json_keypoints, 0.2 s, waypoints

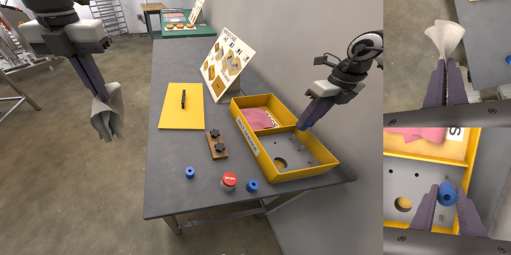R 507 -415 128, 0 0 -100, 18 -98 0, 31. L 469 243 273, 0 0 -100, 5 -100 0, 4. Base. Head 0 48. Camera 149 0 502, 67 0 -74, 0 -100 0
{"right": {"points": [507.6, -414.9, 248.0, 502.7, -390.0, 128.0, 511.8, -439.8, 127.9]}, "left": {"points": [469.0, 242.6, 393.5, 469.6, 231.1, 273.4, 468.5, 255.0, 273.5]}, "base": [0.0, 0.0, 0.000], "head": [0.001, 0.836]}

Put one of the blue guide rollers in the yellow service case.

{"right": {"points": [510.7, -413.0, 218.9, 506.6, -392.9, 99.0, 513.9, -432.9, 98.9]}, "left": {"points": [468.9, 242.7, 393.5, 469.5, 233.1, 273.5, 468.5, 253.1, 273.6]}}
